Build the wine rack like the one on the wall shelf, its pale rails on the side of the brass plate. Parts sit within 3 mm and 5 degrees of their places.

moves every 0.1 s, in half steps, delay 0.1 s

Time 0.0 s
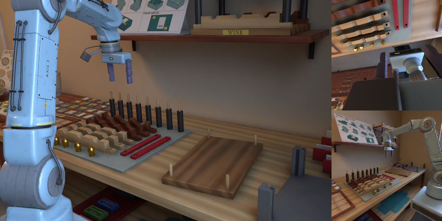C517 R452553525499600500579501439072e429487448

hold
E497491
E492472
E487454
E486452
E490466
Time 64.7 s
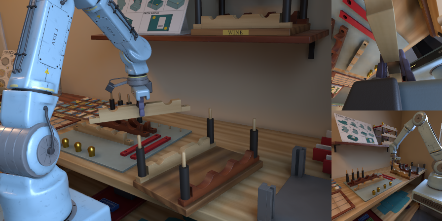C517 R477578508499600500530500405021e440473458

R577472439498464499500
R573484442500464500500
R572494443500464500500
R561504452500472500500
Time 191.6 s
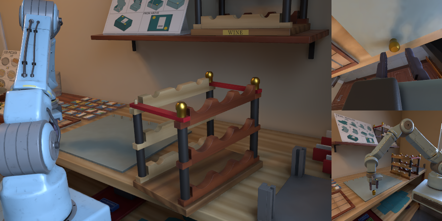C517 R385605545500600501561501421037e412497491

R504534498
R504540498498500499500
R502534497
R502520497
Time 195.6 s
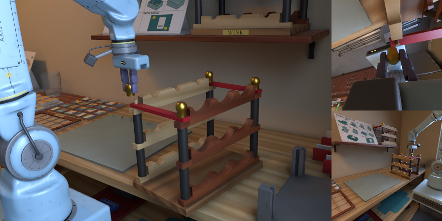C517 R473547463500600500569500427024e419462412

R508500496
hold
hold
hold
R500504503503500500500
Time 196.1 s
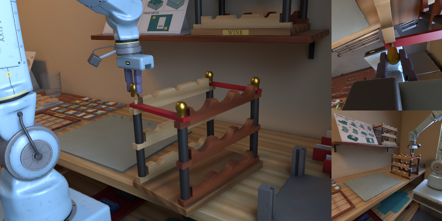C517 R475547462500600500568500427024e420462413

R499510504504500501500
R500514503
R500516500
R500518500
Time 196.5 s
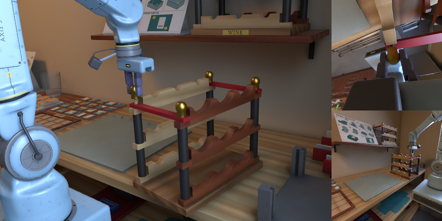C517 R475549462500600502569501427024e420462413

R500518500
R500512500
hold
hold
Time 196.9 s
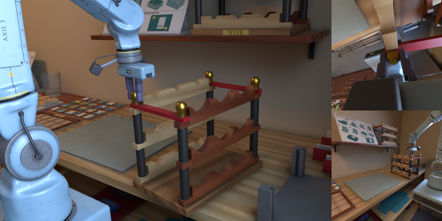C517 R475553462500600501568501427024e422462414

R500502500500500500512
hold
R500500500
hold
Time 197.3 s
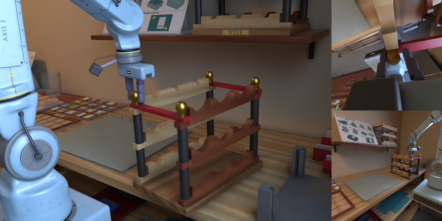C517 R475553462500600502568501427037e422462414

R499490502
R498474503
R495452504
R496432502
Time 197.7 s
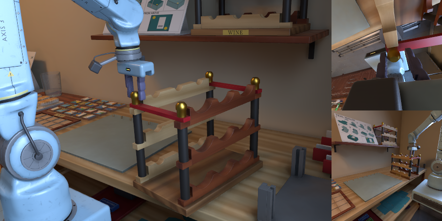C517 R475550462500600502568501427037e420462413

R499416502
R502410501
R503412500500500500523
R504416498
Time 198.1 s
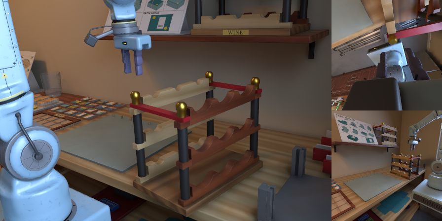C517 R475533463500600502569501427037e416462409

R504428498
R504448498
R503468500
R500488500
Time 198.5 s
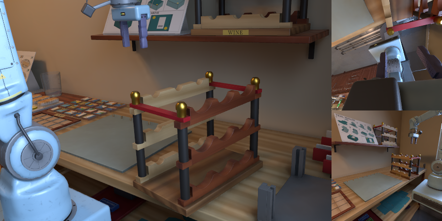C517 R476517462501600502569501427060e414462407

hold
hold
hold
hold
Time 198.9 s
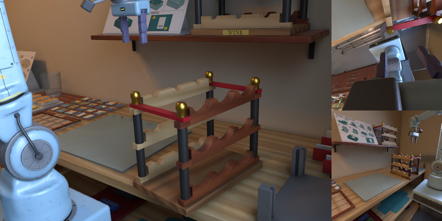C517 R476515462500600502569501427060e414462407

hold
hold
hold
hold
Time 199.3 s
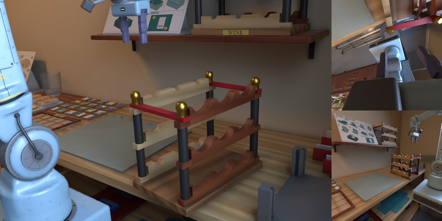C517 R476515462500600502569501427060e414462407

hold
hold
hold
hold
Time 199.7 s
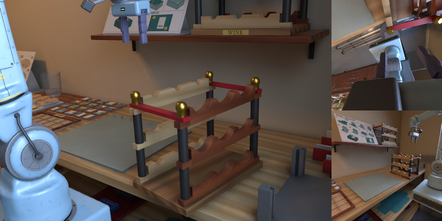C517 R476515462500600502569501427060e414462407

done
